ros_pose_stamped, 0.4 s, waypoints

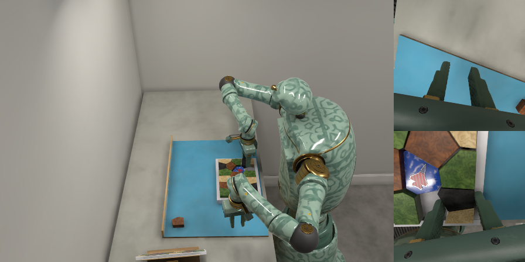R 312 -94 48, 0 0 -100, 21 -98 0, 45. L 380 323 104, 0 0 -100, 99 16 0, 29. Base. Camera 469 1355 1379, 4 -78 -62, -100 -2 -4
right_pose: {position: {x: 0.3120, y: -0.0944, z: 0.0483}, orientation: {x: 0.995, y: 0.105, z: 0.001, w: 0.001}}
right_gripper: {position: 0.0452}
left_pose: {position: {x: 0.3798, y: 0.3229, z: 0.1042}, orientation: {x: 0.647, y: 0.762, z: -0.001, w: 0.000}}
left_gripper: {position: 0.0294}
base: {forward: 0.0000, left: 0.0000, turn_left: 0.000}

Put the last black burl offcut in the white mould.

right_pose: {position: {x: 0.3126, y: -0.0945, z: 0.0477}, orientation: {x: 0.995, y: 0.105, z: 0.001, w: 0.001}}
right_gripper: {position: 0.0552}
left_pose: {position: {x: 0.3793, y: 0.3231, z: 0.1041}, orientation: {x: 0.647, y: 0.762, z: -0.002, w: 0.000}}
left_gripper: {position: 0.0604}
